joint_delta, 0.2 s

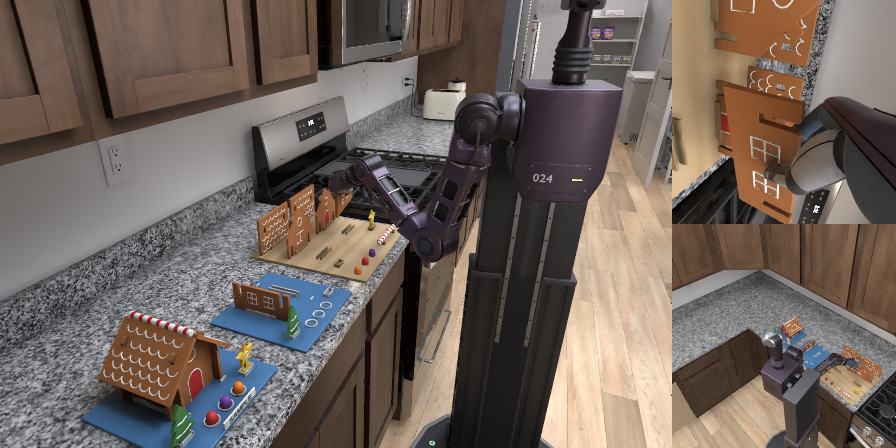R joints -3 8 122 120 -11 -70 -61, -209 -517 1066, -80 -3 -61, 9 -99 -7, 3, tips 13 30 104, 17 46 106, 3 44 104, -11 41 102, -23 41 92. Torso joints 844. Base. Camera 1054 -219 1544, -88 -23 -41, -24 97 -1

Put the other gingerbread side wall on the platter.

R498478453591544464462497t500512496i500490496m500499500r500498499l500500500 B500500500
